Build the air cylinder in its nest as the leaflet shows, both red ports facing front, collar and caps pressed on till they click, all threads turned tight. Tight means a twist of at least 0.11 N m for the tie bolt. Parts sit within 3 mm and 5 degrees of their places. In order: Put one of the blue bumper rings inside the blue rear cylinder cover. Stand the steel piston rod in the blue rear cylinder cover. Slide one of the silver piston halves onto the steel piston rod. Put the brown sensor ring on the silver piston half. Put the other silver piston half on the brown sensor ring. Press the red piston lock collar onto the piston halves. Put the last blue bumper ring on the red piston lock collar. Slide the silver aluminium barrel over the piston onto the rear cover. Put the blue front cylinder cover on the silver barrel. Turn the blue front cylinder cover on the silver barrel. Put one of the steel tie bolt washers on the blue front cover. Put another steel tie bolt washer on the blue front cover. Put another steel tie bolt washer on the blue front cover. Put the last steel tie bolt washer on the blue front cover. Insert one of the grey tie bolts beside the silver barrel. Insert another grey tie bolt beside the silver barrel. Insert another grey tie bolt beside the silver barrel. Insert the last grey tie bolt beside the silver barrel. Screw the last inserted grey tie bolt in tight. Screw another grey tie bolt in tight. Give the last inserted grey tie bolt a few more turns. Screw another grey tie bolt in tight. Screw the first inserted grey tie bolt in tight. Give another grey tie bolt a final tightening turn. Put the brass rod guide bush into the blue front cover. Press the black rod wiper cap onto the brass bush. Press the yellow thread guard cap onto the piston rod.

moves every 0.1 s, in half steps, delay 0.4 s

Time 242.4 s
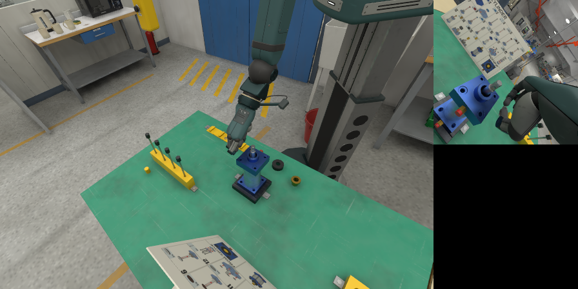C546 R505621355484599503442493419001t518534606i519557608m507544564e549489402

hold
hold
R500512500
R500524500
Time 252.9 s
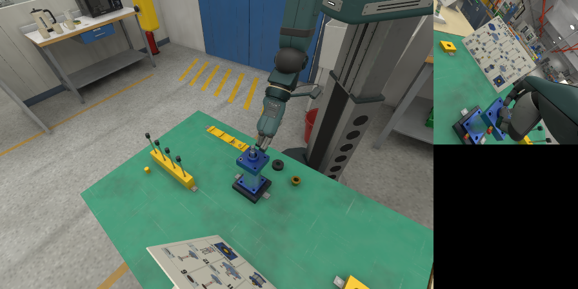C546 R525615348488599499449493414002t518534606i519557609m507545564e560480397

R500510500
R500522500
R500528498
R500526498
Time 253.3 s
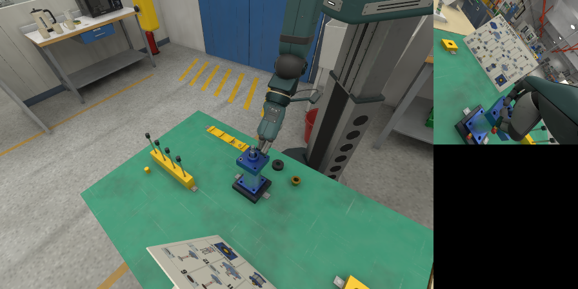C546 R526617348488599499449493414002t518534606i519557609m507545564e559483396

R502522500
R502514500
R500506500
hold
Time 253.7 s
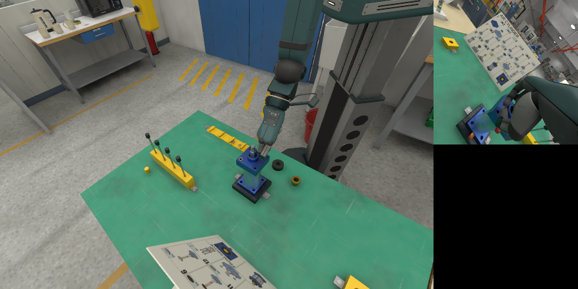C546 R526621348488599499449493414002t518534606i519557609m507545564e558486395

hold
hold
Rt500501500i500498499
Rt499500500i500499500
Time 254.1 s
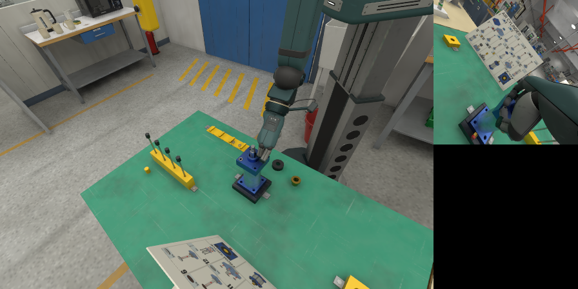C546 R526625348488599499449493414002t518534606i519557609m507545564e558489394

Rt500498500i500502500
Rt500496500i500505500
Rt500495500i499506500m500500501
Rt500499500i499505500m500499505
Rm500499507
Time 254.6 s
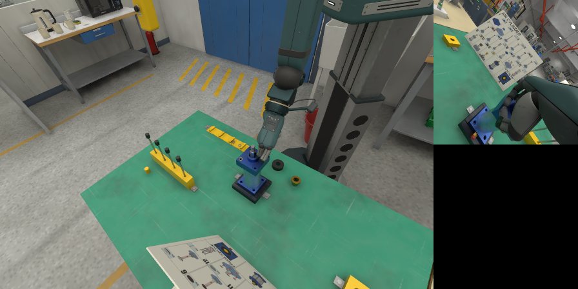C546 R526625348488599499449493414002t518534607i519557609m507545564e558489394

Ri500501499m500499507
Rm500500505
hold
Rm500500502
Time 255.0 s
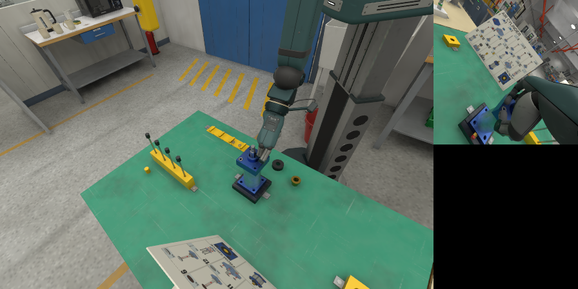C546 R526625348488599499449493414008t518530606i518562609m507545565e558489394

hold
hold
R500480500
R500456502500498502500
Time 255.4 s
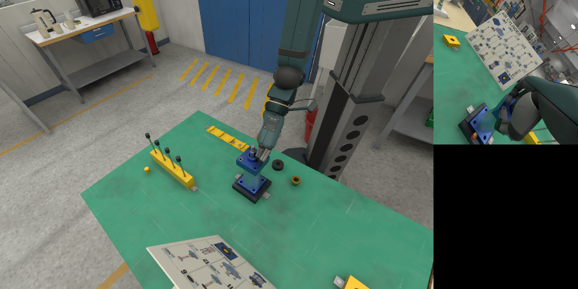C546 R526625348488599499449493414007t518531606i518563608m507543573e558489394

R498432514500500502500
R494418530500504500500
R487422554502506500500
R481444572502508502500
R477496578502510502500
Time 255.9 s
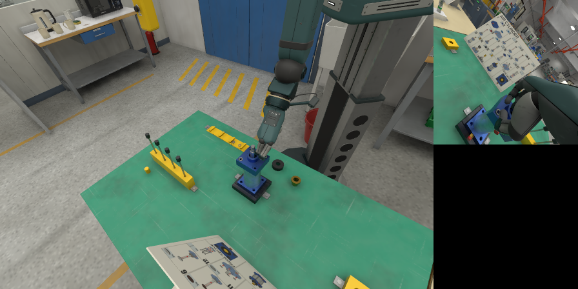C546 R526618348487599499450492414007t518531606i518563608m507543574e559485395

R477546578502512502500
R477576570502510502500
R479588564502510502500
R481590564502510502500
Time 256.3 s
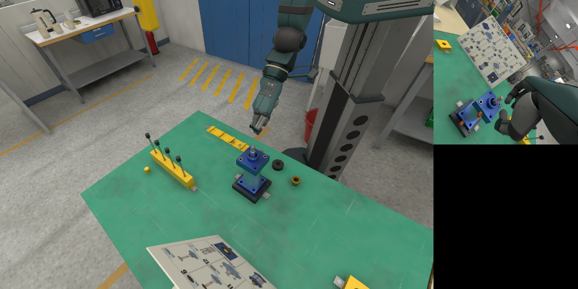C546 R523605358486599500446492416007t518531606i518563608m507543574e560470404

R481588564502510502500
R481588562502510502500
R483588562502510502500
R483586562502510502500
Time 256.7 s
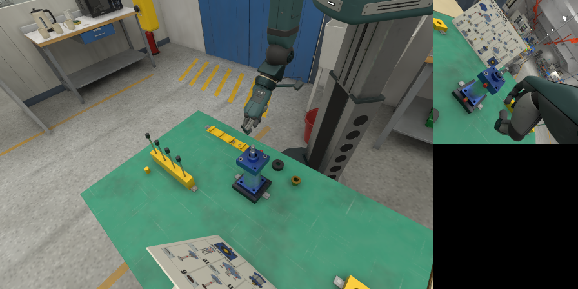C546 R518621374485599503439493421007t518531606i518563608m507543574e550481405

R483580558502510504500
R487564546502508502500
R492544532500506502500
R494522518500504502500
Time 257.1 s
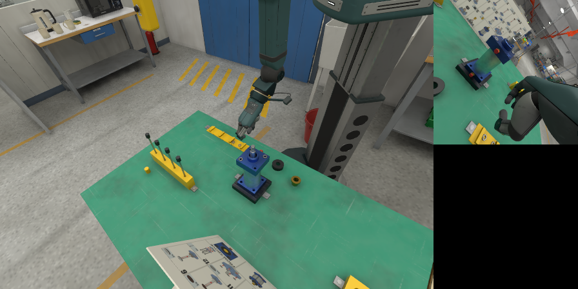C546 R515638386484599505434493425007t518531606i518563608m507543574e541499408

hold
hold
hold
R498514504
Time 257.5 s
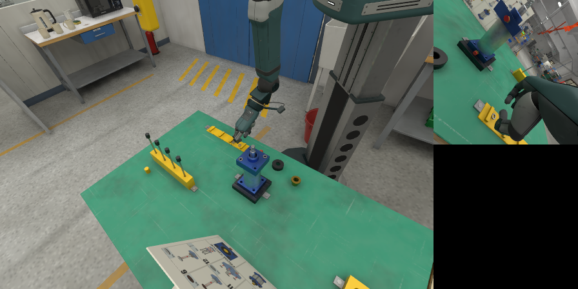C546 R512652396482598507429492430007t518531606i518563608m507543574e536513413

R494530506500502500500
R490540506
R490542506500502500500
R492534506500502500500
R496524504
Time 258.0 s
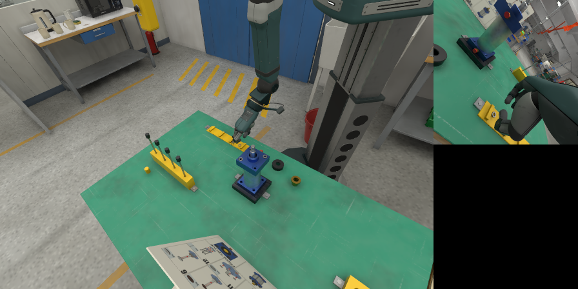C546 R512654397482598507429492430007t518531606i518563608m507543574e535515413

R498512502
hold
R500502500
hold
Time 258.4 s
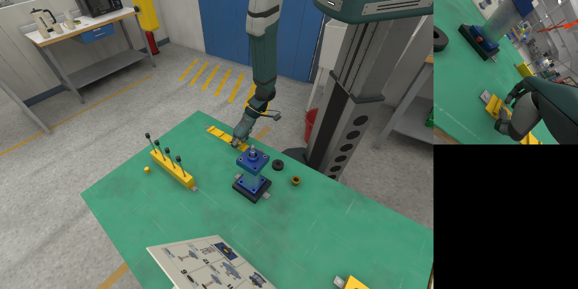C546 R510662398483598508428493431007t518531606i518563608m507543574e535524415

hold
R500500500t500499501
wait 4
Rt500505500i500495500
R500500502500502498500
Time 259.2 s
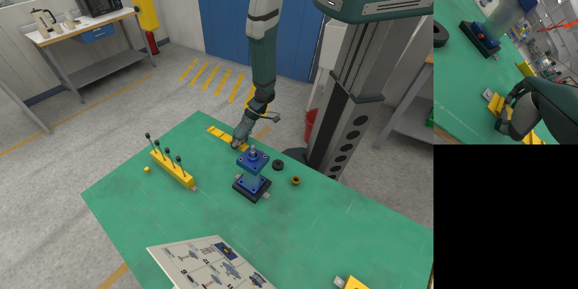C546 R509664398483598508428493431007t517531606i518563608m507543574e535525415

Ri500495500
Ri500495500
Ri500495500
Rt500498499i500498499
R500502500t501501498i501498497m500500497
hold
